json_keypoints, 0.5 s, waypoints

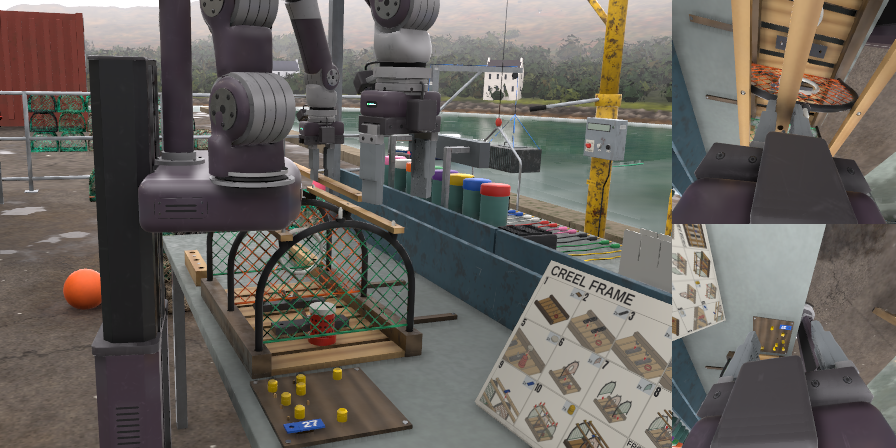R 231 -408 453, 0 1 -100, -87 -50 0, 74. L 243 333 367, 1 1 -100, -98 -20 -1, 23. Base. Camera 13 -1229 591, 17 96 -21, 99 -16 2
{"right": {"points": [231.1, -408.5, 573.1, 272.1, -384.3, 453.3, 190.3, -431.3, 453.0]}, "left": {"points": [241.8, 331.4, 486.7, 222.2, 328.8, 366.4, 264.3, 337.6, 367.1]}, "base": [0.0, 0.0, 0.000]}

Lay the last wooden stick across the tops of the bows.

{"right": {"points": [231.3, -408.5, 572.8, 272.4, -384.2, 453.0, 190.5, -431.2, 452.6]}, "left": {"points": [200.2, 315.8, 486.0, 190.4, 315.3, 366.0, 210.2, 319.5, 366.1]}, "base": [-0.1, -0.1, 0.000]}
